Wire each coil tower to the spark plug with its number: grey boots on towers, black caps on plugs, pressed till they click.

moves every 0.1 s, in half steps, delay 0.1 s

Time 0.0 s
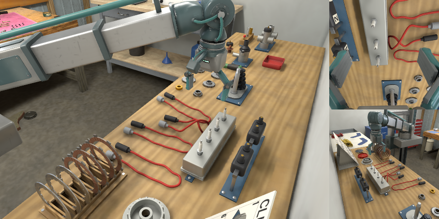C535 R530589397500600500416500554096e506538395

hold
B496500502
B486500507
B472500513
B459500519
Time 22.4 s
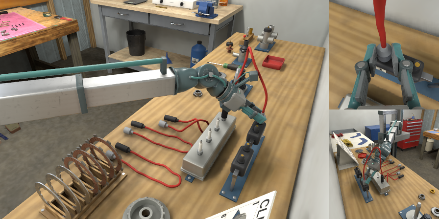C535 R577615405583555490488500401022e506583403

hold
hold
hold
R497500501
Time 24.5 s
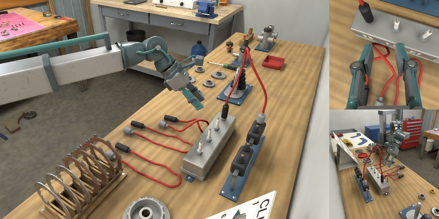C535 R527611417560580491480504402033e472567412

R469538532514508548497
R471538533514510548500
R471538533513510549500
R471538533513510549500
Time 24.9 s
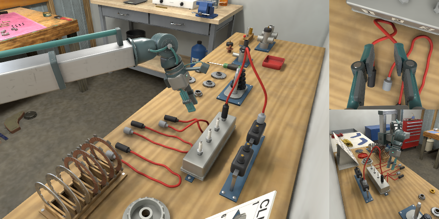C535 R523617423537593495474505404030e480566415

R471536533514510548500
R470536535514510548500
R470536535514510548500
R471536533514508548500
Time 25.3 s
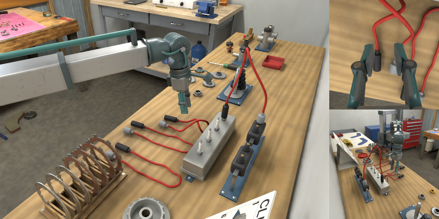C535 R518622427515599500468505405030e487567417

R471534533514508548500
R472532532513508545500
R473532530512508544500
R477528523510508535500
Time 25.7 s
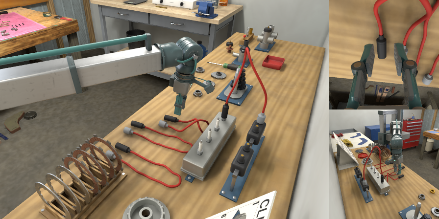C535 R513628433487599508462502408030e499573419

R483520518508506527500
R491510511505504518500
hold
R498502503
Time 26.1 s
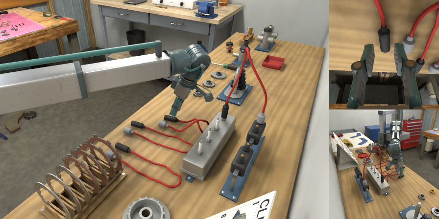C535 R510631436472595513459500409030e504577419

hold
hold
hold
R500508500502500504500
R497516501506498509500
